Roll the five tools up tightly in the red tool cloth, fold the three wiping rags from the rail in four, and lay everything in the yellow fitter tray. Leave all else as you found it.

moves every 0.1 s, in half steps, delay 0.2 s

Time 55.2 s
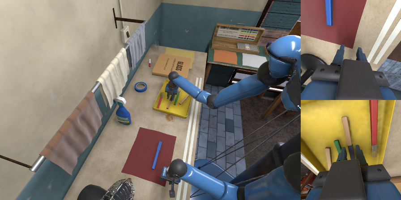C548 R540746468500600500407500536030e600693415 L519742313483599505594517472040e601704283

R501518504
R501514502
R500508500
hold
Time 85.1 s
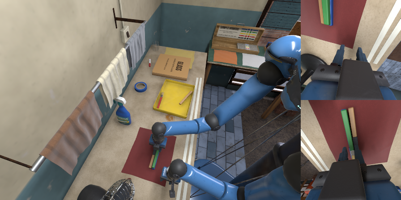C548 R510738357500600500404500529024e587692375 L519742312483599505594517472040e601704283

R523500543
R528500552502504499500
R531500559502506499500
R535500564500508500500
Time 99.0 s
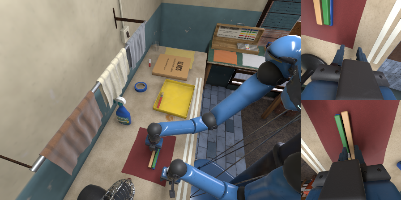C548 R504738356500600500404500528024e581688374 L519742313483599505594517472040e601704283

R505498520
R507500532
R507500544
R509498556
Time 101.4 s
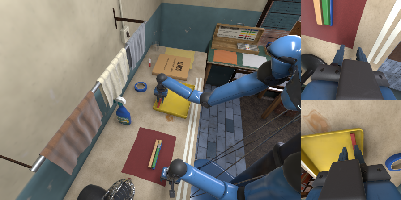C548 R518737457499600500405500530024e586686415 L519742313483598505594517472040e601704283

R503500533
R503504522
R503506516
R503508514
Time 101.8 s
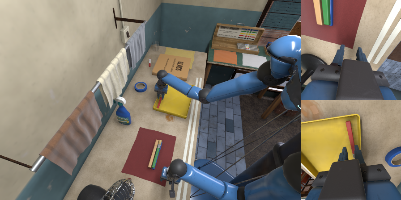C548 R519738465500600500405500530024e585684419 L519742313483599505594517472040e601704283

R502510512
R501512510
R501512510
R500510506
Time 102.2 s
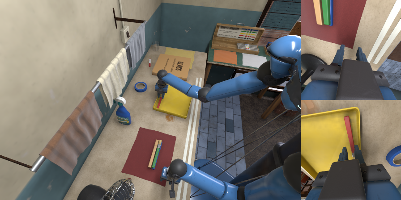C548 R520741467500600500405500530024e585683420 L519742313483599505594517472040e601704283

R501506504
R501502502
hold
hold
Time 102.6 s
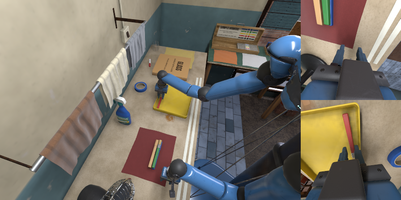C548 R520742469500600500405499530024e584682421 L519742313483599505594517472040e601704283

R500502500
R500506500
R500510500
R500514500
R500516500
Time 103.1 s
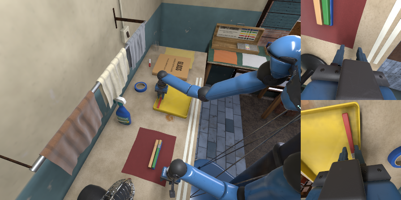C548 R520744469499600500405499530024e584682421 L519742313483599505594517472040e601704283

R498518501
R498520501499498498500
R498518501
R500516500
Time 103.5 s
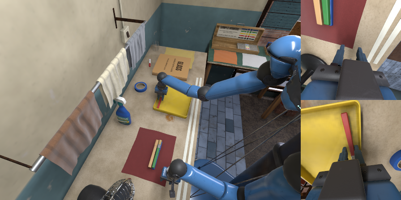C548 R519748469500600500404500529024e583681422 L519742313483599505594517472040e601704283

R500516500
R501512502
R501506502
R500502500
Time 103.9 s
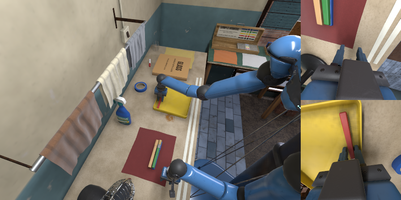C548 R519751469500600500404501529024e583681422 L519742313483599505594517472040e601704283

hold
hold
R500500500500500500476
hold
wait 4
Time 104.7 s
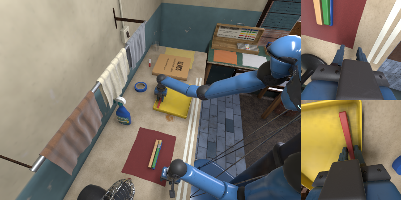C548 R519752469500600500404500529018e583681422 L519742313483599505594517472040e601704283

hold
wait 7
R502496499
R502492499
R500486500
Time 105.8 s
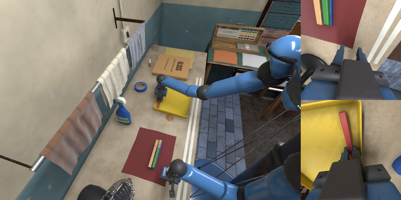C548 R519751469500600500404500529015e583681422 L519742313483599505594517472040e601704283

R499478498
R501474497
R501472497
R501472497
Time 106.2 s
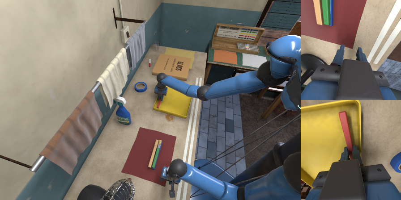C548 R519747469500600500404500529015e583681422 L519742313483599505594517472040e601704283

R501472497
R501474497
R501476496
R502480495
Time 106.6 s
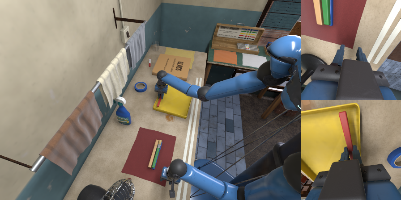C548 R520741468500600500404500529015e584682421 L519742313483599505594517472040e601704283

R502486495
R501492491
R500496483
R498498471
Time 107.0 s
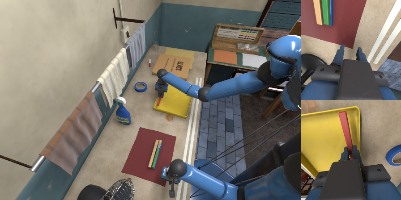C548 R520738467500600500404500529015e585683420 L519742313483599505594517472040e601704283

R496498459
R495496449
R496498440
R495498430
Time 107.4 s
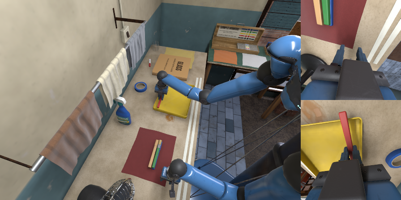C548 R519738458500600500404500529015e586686415 L519742313483599505594517472040e601704283

R492498422
R492498416500500500500
R490498410
R490498404
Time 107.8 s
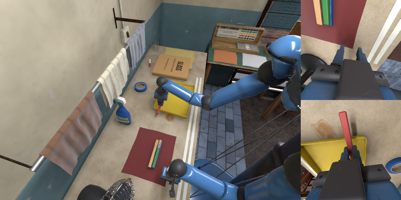C548 R517737441500600501404500529015e589691407 L519742313483599505594517472040e601704283

R489498402
R489498400
R490500398
R488498398
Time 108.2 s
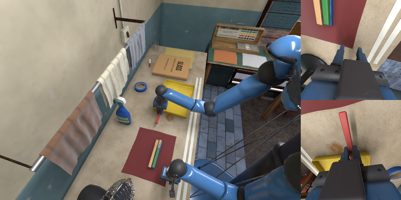C548 R515737420500600501404500529015e590693398 L519742313483599505594517472040e601704283

R489498400
R489500400
R489500402
R489498408
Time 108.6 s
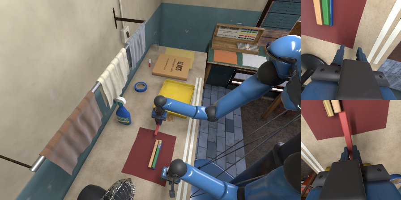C548 R512737397500600501404500529015e590694390 L519742313483599505594517472040e601704283

R489498413
R489498419
R489498426
R492500435
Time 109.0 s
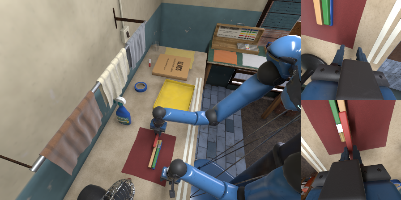C548 R510737377500600501404500529015e588693383 L519742313483599505594517472040e601704283

R493500443
R492498454
R494500464
R495502472
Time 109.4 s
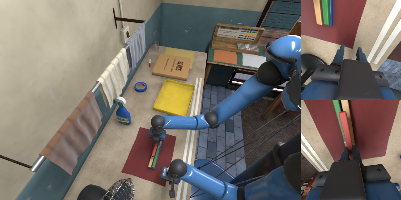C548 R508737364500600501404500529015e586691378 L519742312483599505594517472040e601704283

R497504478
R497510480
R495514480
R496516482
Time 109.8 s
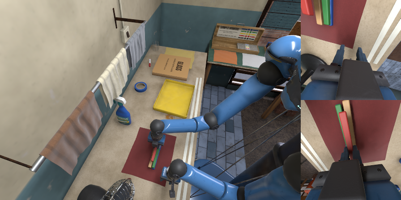C548 R507738359500600500404500529015e584690376 L519742313483599505594517472040e601704283

R497518486
R498518488
R499514490
R499510492
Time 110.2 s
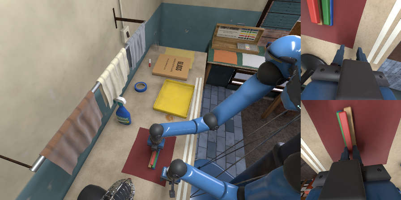C548 R506742356500600500404500529015e584689374 L519742313483599505594517472040e601704283

R498508494
hold
hold
hold
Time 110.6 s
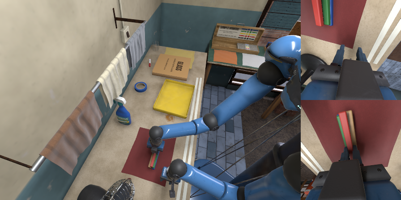C548 R506744354500600500404500529015e583689374 L519742313483599505594517472040e601704283

hold
R502502499
hold
R500504500
hold
R501502502
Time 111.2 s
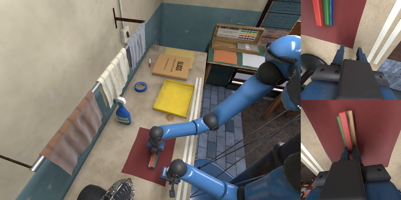C548 R506744354500600500404500529015e583689374 L519742313483599505594517472040e601704283

R501502502
R500504500
R500504500
R500504500
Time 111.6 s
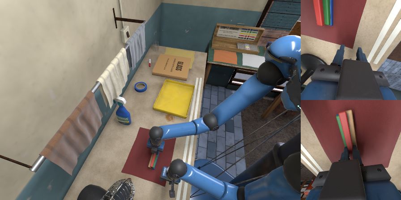C548 R506745354500600500404500529015e583689374 L519742313483599505594517472040e601704283

hold
R502504499500500500500
R502500499
hold
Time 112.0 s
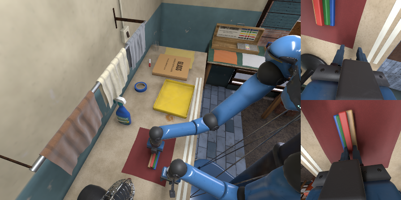C548 R506745354500600500404500529015e583689374 L519742313483598505594517472040e601704283

R500500500
hold
hold
hold
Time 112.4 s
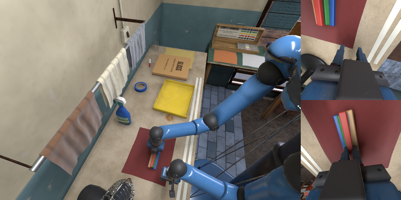C548 R506745354500600500404500529015e583689374 L519742313483599505594517472040e601704283

hold
hold
hold
R502498499
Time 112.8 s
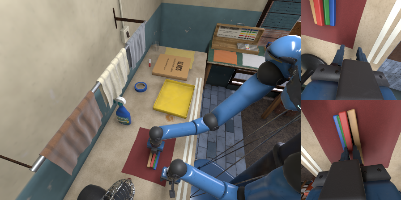C548 R506745354500600500404500529015e583689374 L519742313483599505594517472040e601704283

R502494499
R502492499
R501492502
R501492502
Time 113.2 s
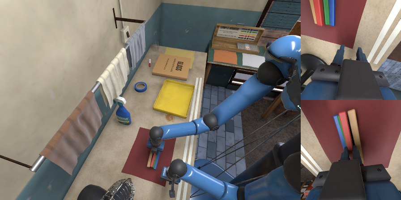C548 R506745354500600500404500529015e584689374 L519742313483599505594517472040e601704283

R500494500
hold
R500498500
hold
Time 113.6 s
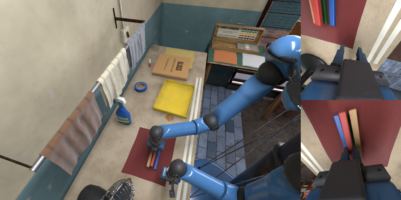C548 R506744354500600500404500529015e584689374 L519742313483599505594517472040e601704283

hold
R502500499
R506502498
R509504497
R511506496500498500500
R513506495
